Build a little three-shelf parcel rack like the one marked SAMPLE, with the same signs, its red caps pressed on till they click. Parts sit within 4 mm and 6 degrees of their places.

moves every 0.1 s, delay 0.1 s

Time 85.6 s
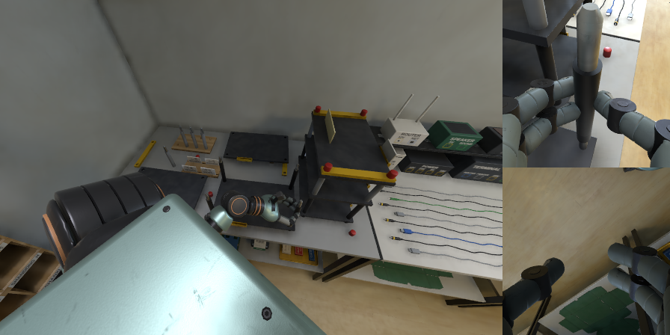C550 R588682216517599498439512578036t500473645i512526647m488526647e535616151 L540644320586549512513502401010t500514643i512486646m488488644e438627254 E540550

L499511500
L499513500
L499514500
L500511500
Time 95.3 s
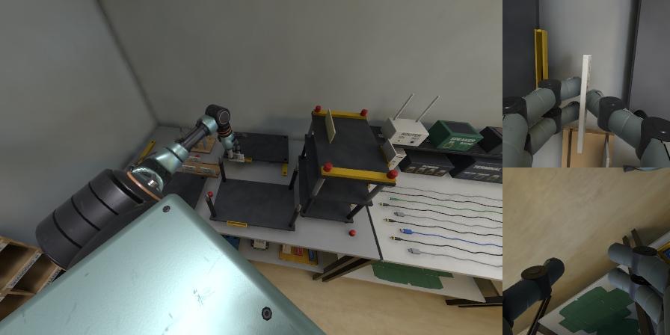C551 R588682216517598498439512578036t500473645i512526647m488526647e535616150 L487649388521598506487509401000t500506645i512491646m488491646e425605321 E540550

L514502439
L507505437500501501500
L502506437
L499507435
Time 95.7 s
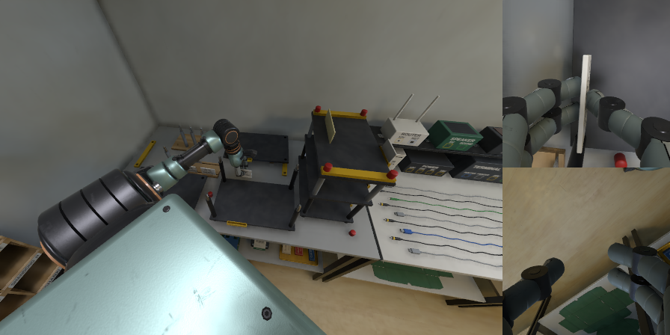C551 R588682216517599498439512578036t500473645i512526647m488526647e535616150 L492651363520598507486510401000t500506645i512491646m488491646e417608311 E540550

L497509436498500500500
L495511438498500499500
L491515441497499499500
L488518445497499499500
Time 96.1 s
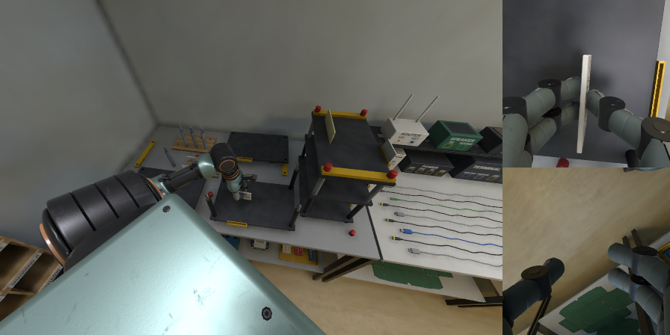C551 R588682216517599498439512578036t500473645i512526647m488526647e535616151 L491655337520598506486509401000t500506645i512491646m488491646e407607297 E540550

L488517458498499499500
L489513472
L493507486499500500500
L497503495
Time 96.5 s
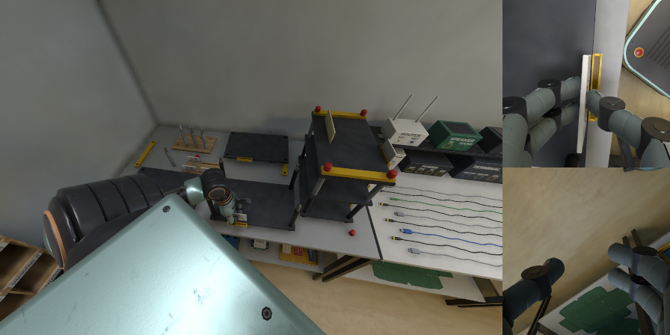C550 R588682216517598498439512578036t500473645i512526647m488526647e535616151 L486662322521598504488507401000t500506645i512491646m488491646e401605288 E540550

L500500500499500500500
hold
L501499500
hold
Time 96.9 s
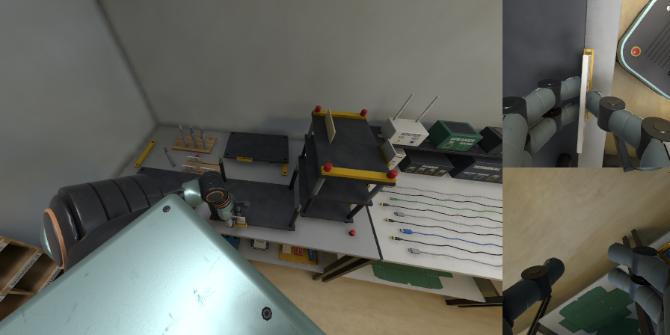C551 R588682216517598498439512578036t500473645i512526647m488526647e535616150 L486662321521598503488506401000t500506645i512491646m488491646e401605288 E540550

hold
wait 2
L500500500
L500501500
hold
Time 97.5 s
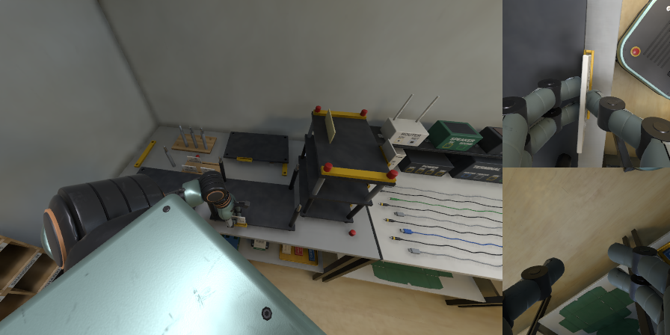C551 R588682216517598498439512578036t500473645i512526647m488526647e535616151 L486662321521598503488505401000t500506645i512491646m488491646e401605287 E540550

hold
hold
L501500500501500503500
L502501499501499506500t500487494i500512495m500512495
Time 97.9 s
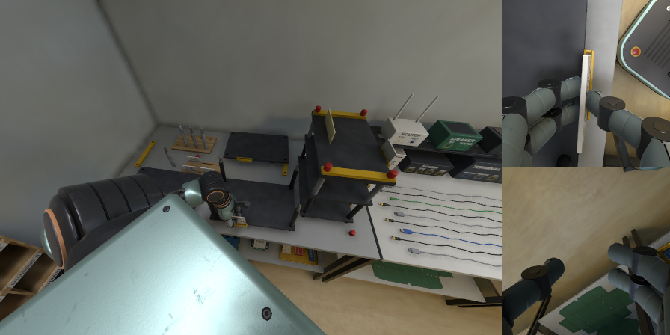C551 R588682216517598498439512578036t500473645i512526647m488526647e535616151 L486662321520598503488506401000t500506645i512491646m488491646e403607286 E540550

L502501498501499506500
L502501498501499506500
L501503499
L500505499
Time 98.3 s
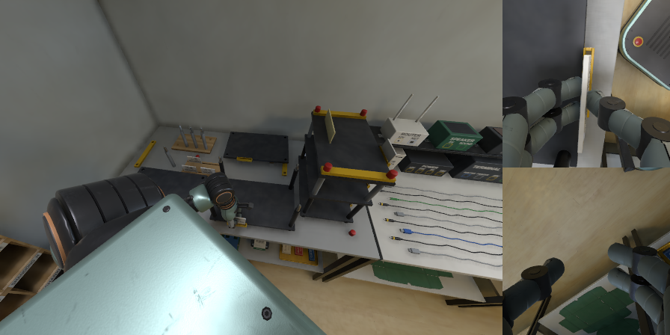C550 R588682216517599498439512578036t500473645i512526647m488526647e535616151 L487663321512599505489506401000t500507645i512491646m488491646e413617277 E540550

L500504501
L501502502
L503502501
L504502499
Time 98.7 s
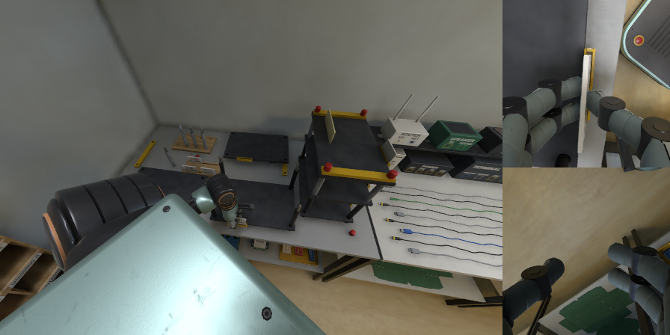C551 R588682216517598498439512578036t500473645i512526647m488526647e535616151 L487665321512599505489506401000t500507645i512491646m488491646e415619275 E540550

L502503499
L500503499500500499500
L498505500500500496500
L497506500500500494500
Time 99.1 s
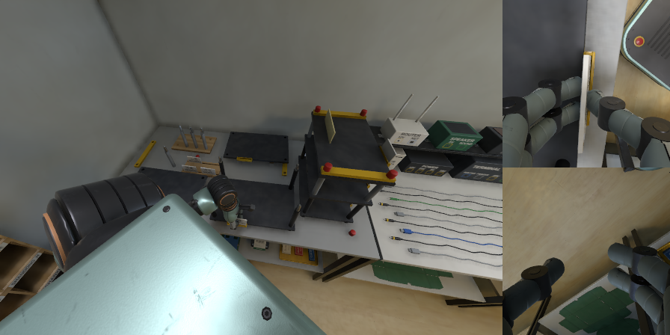C550 R588682216517599498439512578036t500473645i512526647m488526647e535616151 L487667321514599505489506401000t500507645i512491646m488491646e413618275 E540550

L496506500499500494500
L497505500499500494500
L498503500
L499501499500500498500
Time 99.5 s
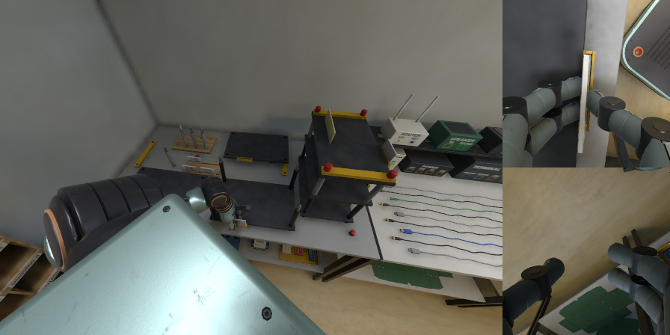C551 R588682216517598498439512578036t500473645i512526647m488526647e535616151 L486669321522598504489506401000t500507645i512491646m488491646e405610279 E540550

hold
hold
Lt500490495i500509496m500508496
Lt500497499i500503499m500503499
Lt500501500i500499500m500499500
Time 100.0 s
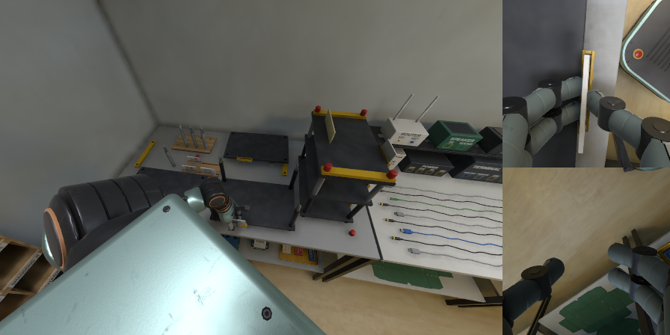C551 R588682216517598498439512578036t500473645i512526647m488526647e535616151 L486669321522597504489506401000t500507645i512491646m488491646e404610280 E540550

Lt500502500i500498500m500498500
Lt500503500i500497500m500497500
Lt500504500i500496500m500496500
Lt500513500i500489500m500489500
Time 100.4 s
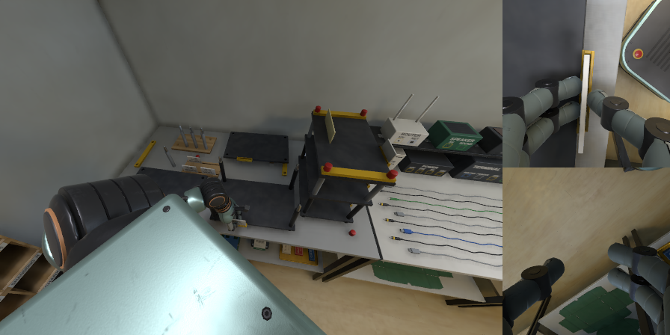C551 R588682216517598498439512578036t500473645i512526647m488526647e535616151 L486669321522597504489506401006t500511645i512488646m488488646e404610280 E540550

Li500491500m500491500
hold
hold
hold
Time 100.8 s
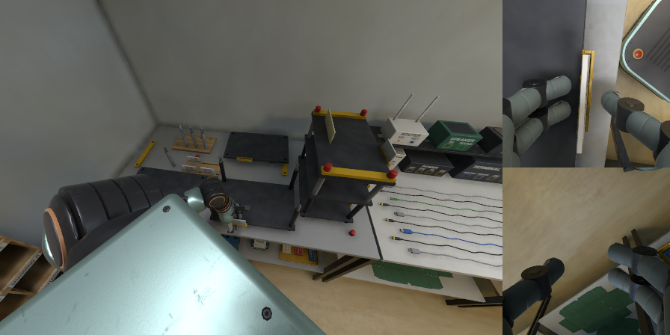C551 R588682216517598498439512578036t500473645i512526647m488526647e535616151 L486669321522597504489506401026t500522645i512479646m488479646e404610280 E540550

hold
L500498500
L500488500
L501477502t500505500i500495500m500495500
L506469510504500500500t500507500i500493500m500493500
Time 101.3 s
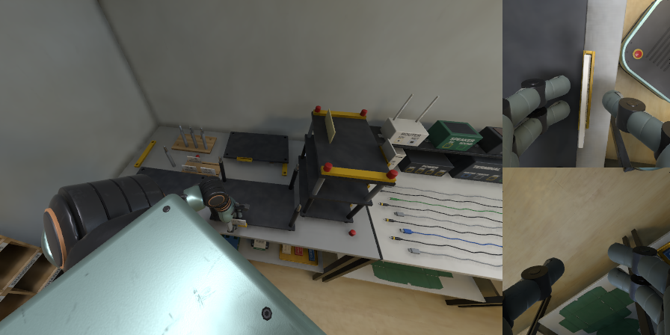C550 R588682216517598498439512578036t500473645i512526647m488526647e535616151 L486664321522597504489506401028t500523645i512478646m488478646e402606285 E540550

L511468522508498500500
L516476537513496500500
L519488548516495499500
L520498554517495499500
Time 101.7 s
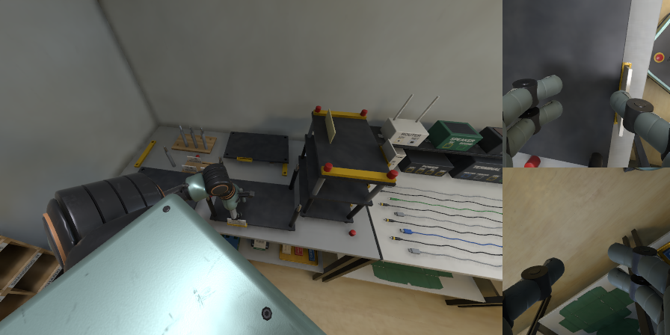C551 R588682216517598498439512578036t500473645i512526647m488526647e535616151 L492655336522595521494523403040t500529645i512472646m488472646e409612289 E540550

L518503555517494500500
L518505555517494501500
L519506555517494502500
L522506556518493503500
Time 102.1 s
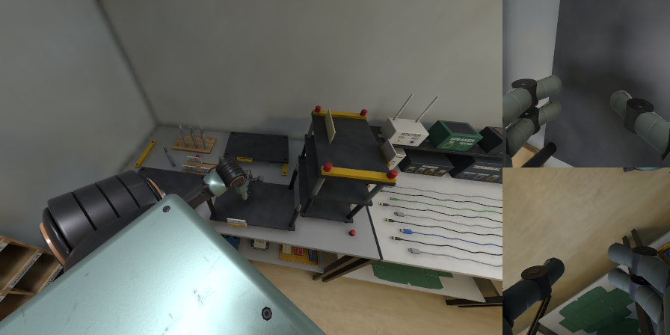C551 R588682216517598498439512578036t500473645i512526647m488526647e535616151 L500656359519588544501544410040t500529645i512472646m488472646e429625286 E540550

L523505555518493504500
L524506554517494506500
L523509552516495507500
L523514551516495507500
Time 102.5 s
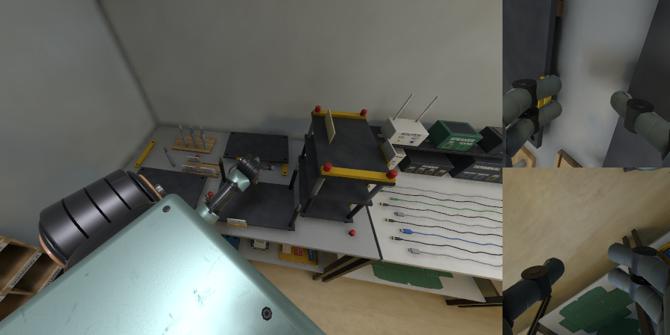C551 R588682216517599498439512578036t500473645i512526647m488526647e535616151 L509659383508576564505564423040t500529645i512472646m488472646e452630288 E540550

L521517546515496507500
L516516532511498506500
L511512520508500504500
L505507509
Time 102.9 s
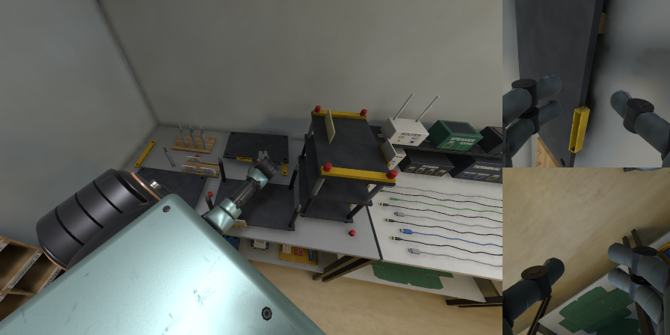C551 R587682216517599498439512578036t500473645i512526647m488526647e535616150 L516665398499565576501576435040t500529645i512472646m488472646e466629292 E540550

hold
hold
hold
hold
L499499500
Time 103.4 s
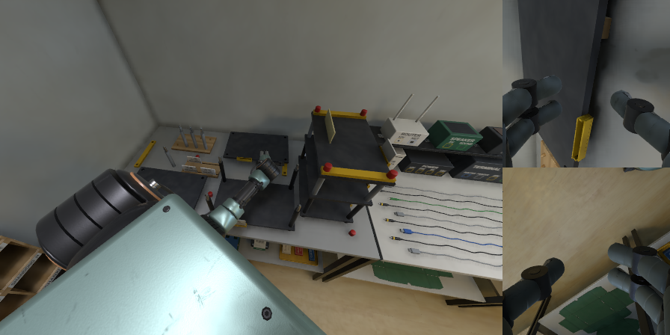C551 R588682216517599498439512578036t500473645i512526647m488526647e535616150 L516666399499564577501577436040t500529645i512472646m488472646e467629292 E540550

L498499500
hold
hold
hold
L499507505
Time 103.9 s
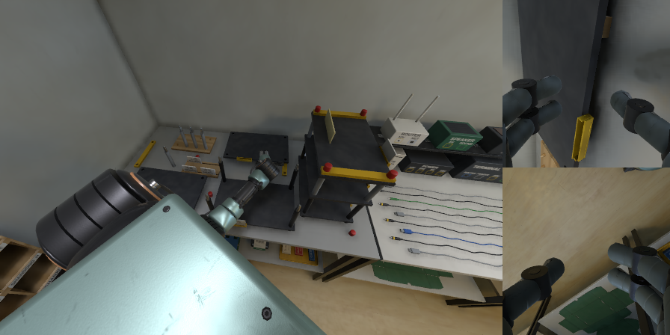C551 R588682216517599498439512578036t500473645i512526647m488526647e535616150 L516666399499564577501577436040t500529645i512472646m488472646e466629292 E540550

L499515512500499501500
L498521518
L499521522
L499515524
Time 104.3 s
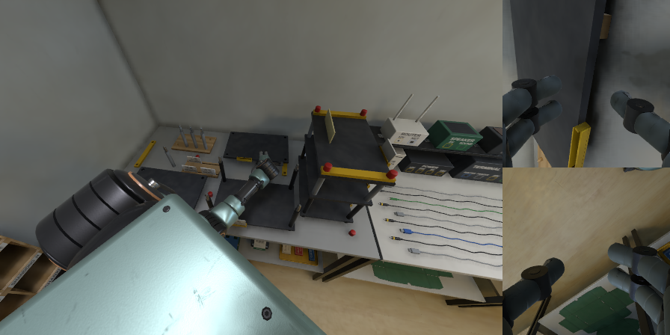C551 R588682216517599498439512578036t500473645i512526647m488526647e535616151 L516673405498564576501576436040t500529645i512472646m488472646e469627298 E540550

L499506525
L499501522
L499500518
L499499509
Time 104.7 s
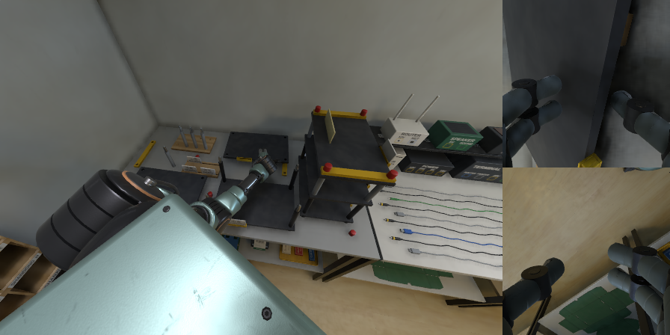C551 R587682216517599498439512578036t500473645i512526647m488526647e535616150 L515676415498564577501577436040t500529645i512472646m488472646e472623307 E540550

hold
hold
L499499499t500496500i500503500m500503500
Lt500488500i500511500m500511500
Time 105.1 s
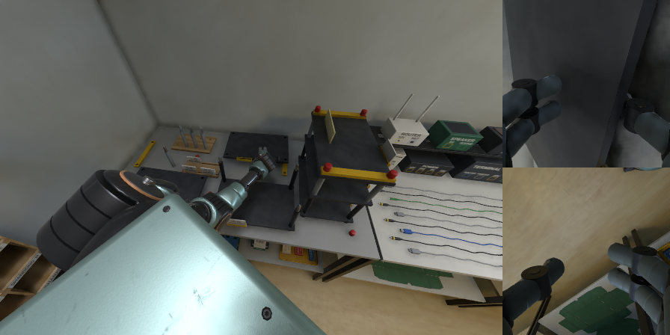C551 R587682216517599498439512578036t500473645i512526647m488526647e535616150 L515676416498564577501577436040t500529645i512472646m488472646e472622307 E540550

hold
Lt500488500i500511500m500511500
Lt500499499i500505500m500505500
Lt500484493i500511496m500510496
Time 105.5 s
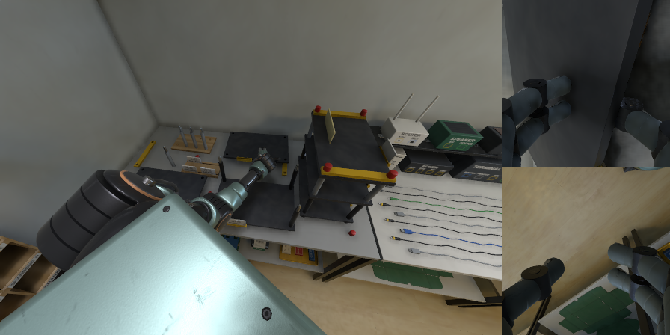C551 R587682216517599498439512578036t500473645i512526647m488526647e535616150 L515676416498564577501577436024t500521647i512480647m488480647e472623307 E540550

Lt500469483i500522490m500521490
Lt500460475i500530484m500529485
Lt500464478i500531484m500531485
Lt500470482i500535482m500534483
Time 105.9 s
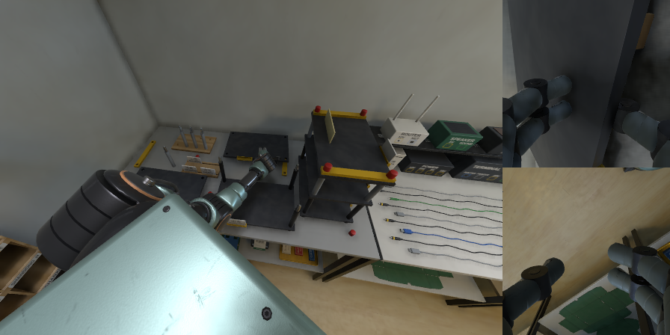C550 R588682216517599498439512578036t500473645i512526647m488526647e535616151 L515674417498562578501578438016t500512641i512479647m488480646e472623307 E540550

Lt500472484
hold
hold
L499496499502500500500
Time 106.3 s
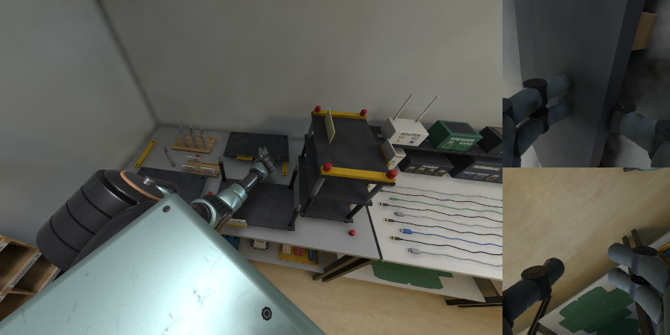C550 R588682216517599498439512578036t500473645i512526647m488526647e535616151 L515674417498561579501579439016t500512642i512480647m488480646e472623307 E540550

L499488500509500500500
L499483501513500500500
L499479501514500500500t500471482i500528485m500528485
L499477502516500500500t500470481i500524487m500524487
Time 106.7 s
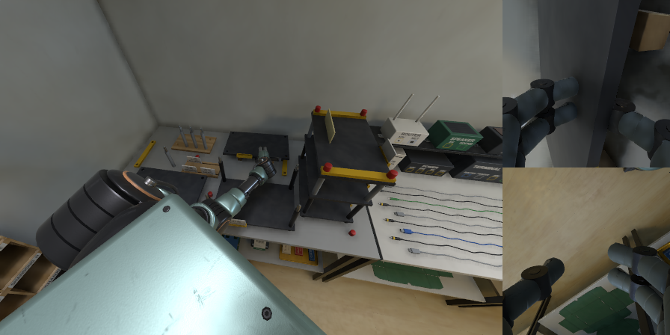C551 R588682216517599498439512578036t500473645i512526647m488526647e535616150 L515669417498547588500588453007t500513643i512489644m488488644e470625302 E540550

L500476504517500500500
L500477504518500500500
L500476505519500500500
L500476505519500500500t500474484m500524486
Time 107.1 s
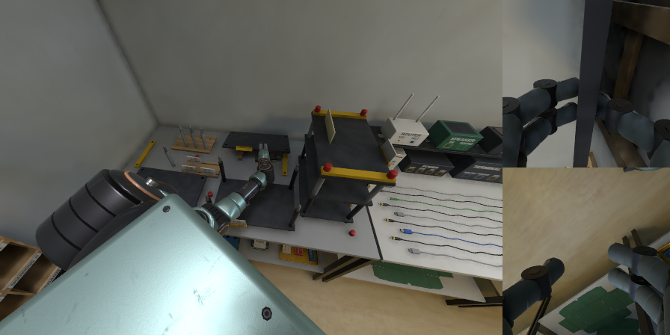C551 R587682216517599498439512578036t500473645i512526647m488526647e535616150 L515660419498523597500597477005t500510641i512488644m488487645e471626300 E540550

L500475505519500500500t500475486i500525486m500526485
L500473502519500501500t500477488i500526485m500527484
L499470497519500501500t500479490i500527484m500528483
L494468488518499500500t500481491i500529482m500529482
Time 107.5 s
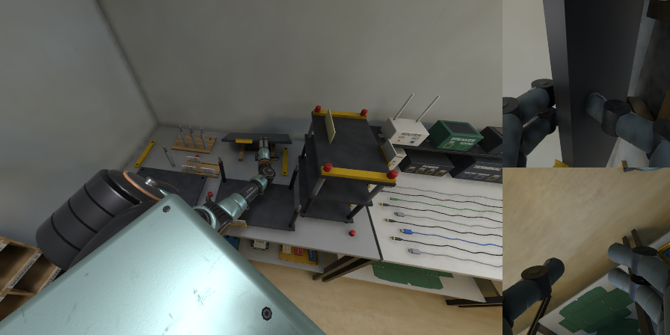C551 R587682215517599498439512578036t500473645i512526647m488526647e535616150 L515650421498498600499600502004t500507638i512485646m488485646e472625301 E540550

L488469479517499500500
L480472469513499501500
L475475463510499502500t500482492i500531480m500530481
L472478461509499502500
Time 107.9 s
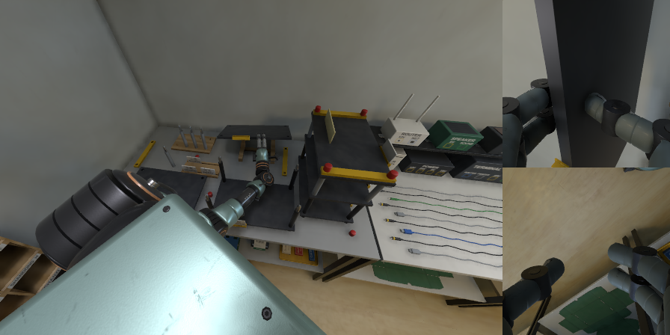C551 R587682215517599498439512578036t500473645i512526647m488526647e535616150 L509639411497480598499598520004t500507638i512485646m488485646e463629290 E540550

L472478462509499501500
L472477462509499501500
L473478462509498501500t500483494
L473478461509498501500
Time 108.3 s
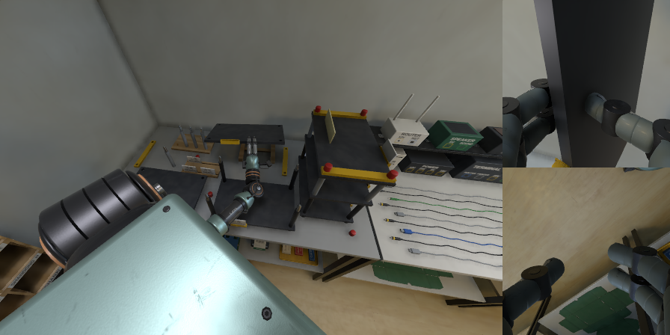C551 R588682216517598498439512578036t500473645i512526647m488526647e535616150 L498631395496471596497596529004t500507639i512485646m488485646e450631277 E540550

L472478461509499501500
L472478462509499501500
L473479463509499501500i500531479m500531480
L478483470508499501500
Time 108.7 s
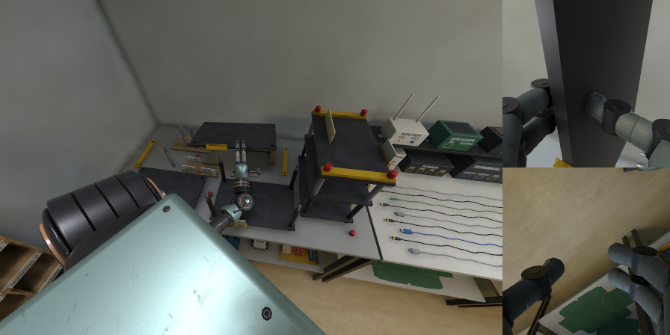C551 R588682216517599498439512578036t500473645i512526647m488526647e535616150 L487623380495463593496593537005t500507639i512485646m488485646e438629265 E540550

L485487479506499501500
L492492488t500484494i500532478
hold
hold
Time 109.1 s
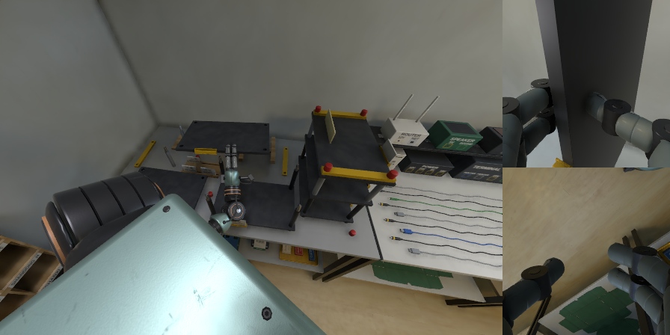C551 R588682216517598498439512578036t500473645i512526647m488526647e535616150 L481619372495458591495591541005t500507639i512485646m488486646e433627261 E540550

L500498500503500500500
L500497500
L500497500503500501500m500531479
hold
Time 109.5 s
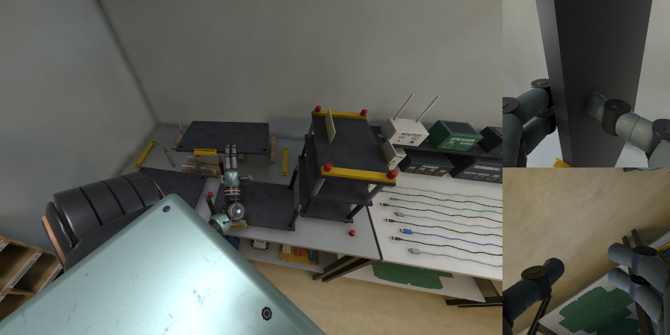C551 R588682216517598498439512578036t500473645i512526647m488526647e535616150 L482619372494458590496591542005t500507639i512485646m488486646e433627261 E540550

hold
hold
hold
L500497498i500533477m500532478
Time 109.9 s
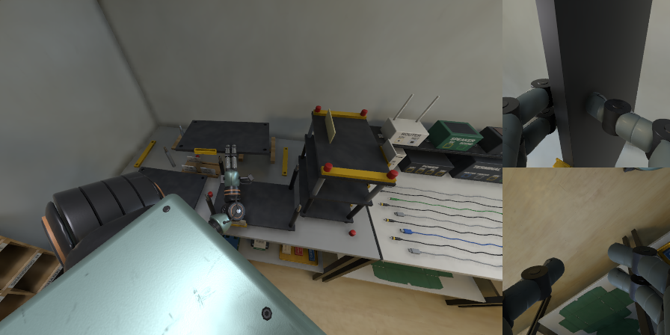C551 R588682216517598498439512578036t500473645i512526647m488526647e535616150 L482619372495457590495590543005t500507639i512486646m488486646e433627261 E540550

L500496498
hold
hold
hold
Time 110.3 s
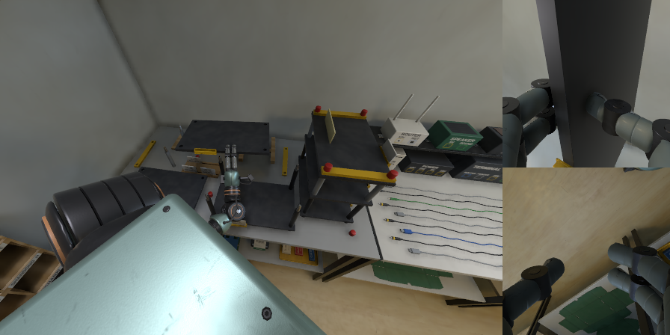C551 R588682216517598498439512578036t500473645i512526647m488526647e535616150 L482619372495457590495590543005t500507639i512486646m488486646e433627261 E540550

B499497500
B497487500
L501497498 B493474500
B489460500
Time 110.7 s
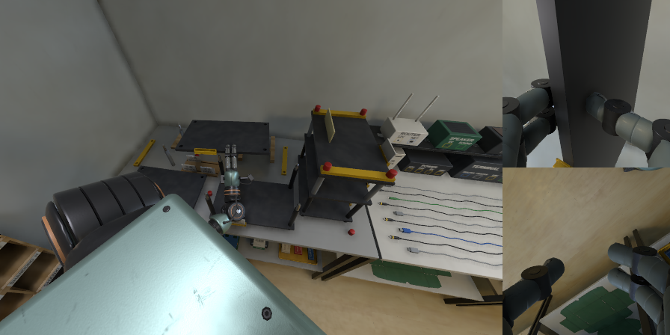C551 R588682215518598497439513578036t500473645i512526647m488526647e537616148 L482620371495458590495591542005t500507639i512486646m488486646e435627259 E540550

B485449500
B484443500
B483439500
B483440500
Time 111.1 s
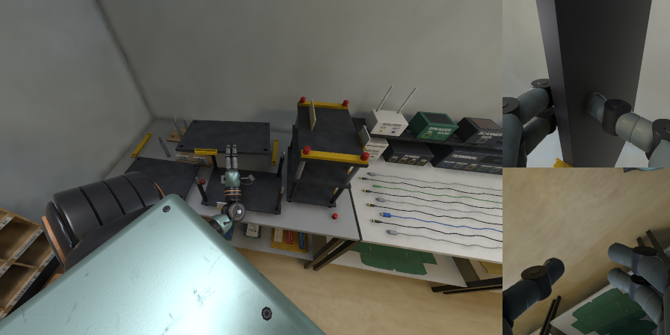C550 R588682216517599498439512578036t500473645i512526647m488526647e535616151 L482619372495457590495590543005t500507639i512486646m488486646e433627261 E540550

B484443501
B487453501
B490463500
B493475500
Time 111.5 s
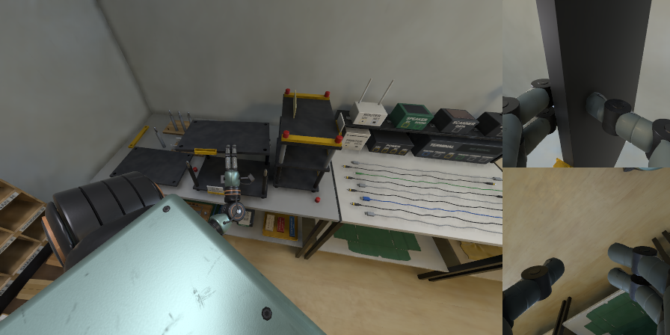C550 R587682216517599498439512578036t500473645i512526647m488526647e534616152 L482619372495457590495590543005t500507639i512486646m488486646e433627262 E540550

B497490500
hold
hold
hold
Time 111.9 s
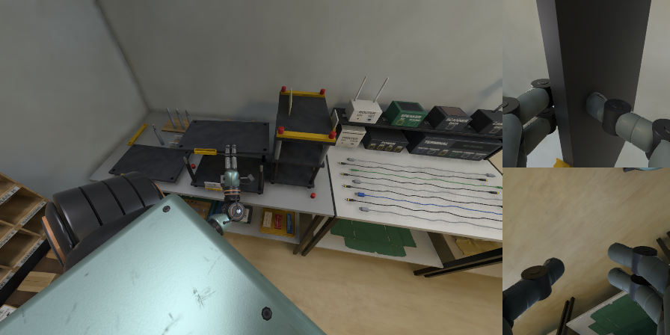C551 R588682216517598498439512578036t500473645i512526647m488526647e535616150 L482619372495457590495590542005t500507639i512486646m488486646e434627261 E540550

hold
hold
hold
hold
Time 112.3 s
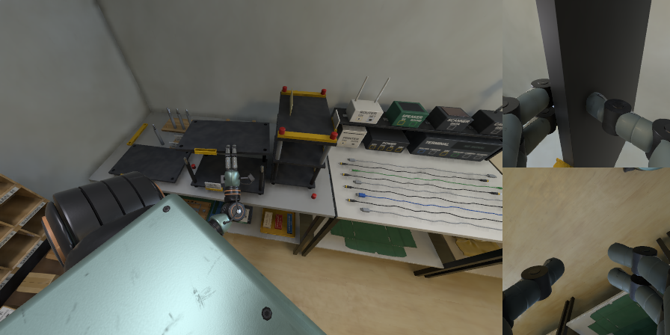C550 R588682216517599498439512578036t500473645i512526647m488526647e535616151 L482619372495457590495590543005t500507639i512486646m488486646e433627261 E540550

hold
L497502496499504500500
L495504492498507500500
L496502492499506501500
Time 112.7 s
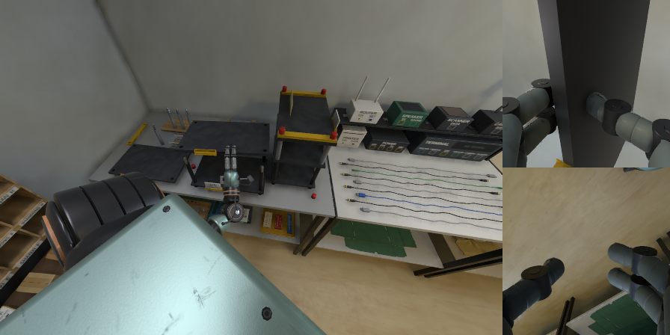C551 R588682216517598498439512578036t500473645i512526647m488526647e535616150 L481621370499460592498592540005t500508639i512486646m488486646e430625259 E540550

L498498496501503501500
hold
hold
hold
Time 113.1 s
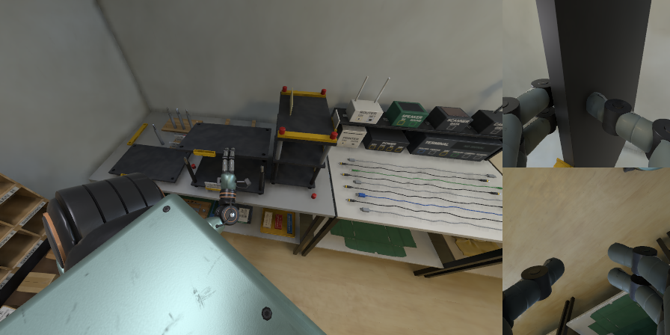C551 R588682216517598498439512578036t500473645i512526647m488526647e535616150 L481621370502461592498592539005t500508639i512486646m488486646e428624259 E540550

hold
L499503500502499501500
L498508500502498501500
L498511500
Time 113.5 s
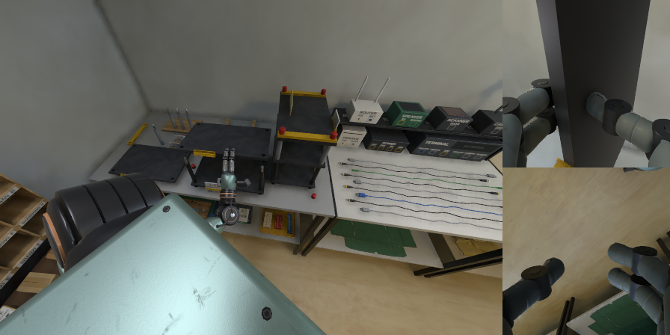C551 R588682216517598498439512578036t500473645i512526647m488526647e535616150 L480623370501461592497592539005t500508639i512486646m488486646e429625259 E540550

L499509500
L500509499501500501500
L500509499
L499510499
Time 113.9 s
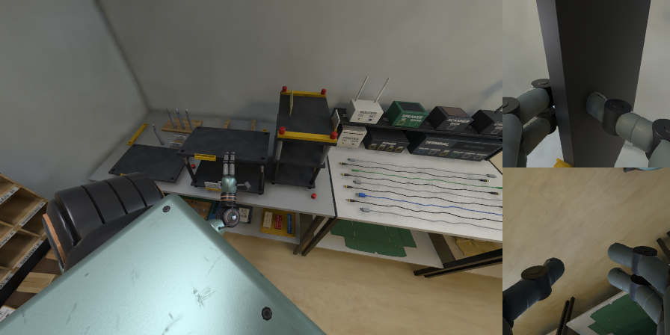C551 R588682216517598498439512578036t500473645i512526647m488526647e535616150 L480628370500462593497592538005t500508640i512486646m488486646e430626259 E540550

L500511499
L500512499
L500511499500500500500
L500509499495500500500t500482493i500532477m500532477
